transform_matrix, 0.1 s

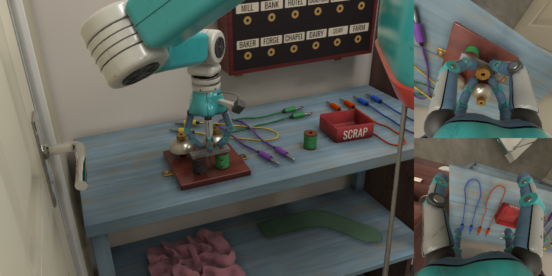R 483 14 981, 0 0 -100, 0 100 0, 126, tips 0 -73 123, 72 0 123, 0 72 123, -72 0 123. L 251 504 883, -1 -1 -100, -97 -25 1, 31, tips 0 23 123, 22 0 123, 0 -22 123, -22 0 123. Base. Camera -566 302 1324, 86 22 -45, 22 -97 -5
right matrix: -1.000 0.001 -0.001 0.483 0.001 1.000 0.000 0.014 0.001 0.000 -1.000 0.981; gripper: 0.126; thumb: 0.000 -0.073 0.123; index: 0.072 0.000 0.123; middle: 0.000 0.072 0.123; ring: -0.072 0.000 0.123
left matrix: 0.248 -0.969 -0.007 0.251 -0.969 -0.248 -0.005 0.504 0.003 0.008 -1.000 0.883; gripper: 0.031; thumb: 0.000 0.023 0.123; index: 0.022 0.000 0.123; middle: 0.000 -0.022 0.123; ring: -0.022 0.000 0.123
base: 0.000 0.000 0.000

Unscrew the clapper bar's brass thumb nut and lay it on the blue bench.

right matrix: -1.000 0.001 0.000 0.483 0.001 1.000 0.000 0.014 0.000 0.000 -1.000 0.981
left matrix: -0.223 -0.975 -0.007 0.251 -0.975 0.223 -0.005 0.504 0.006 0.006 -1.000 0.883; thumb: 0.000 0.022 0.123; middle: 0.000 -0.021 0.123; ring: -0.021 0.000 0.123
